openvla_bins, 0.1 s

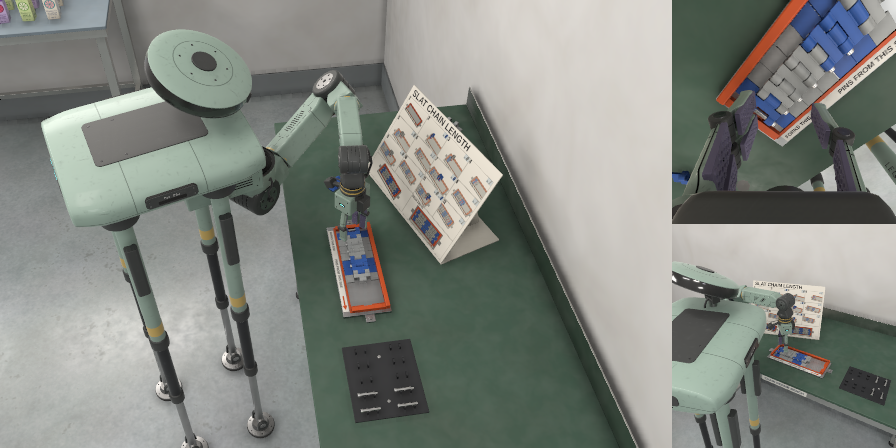R 42 10 1908, 0 68 73, -63 57 -53, 56. Base. Camera 2349, -1 -68 -73

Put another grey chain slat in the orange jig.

122 112 143 128 104 104 119 128 128 128
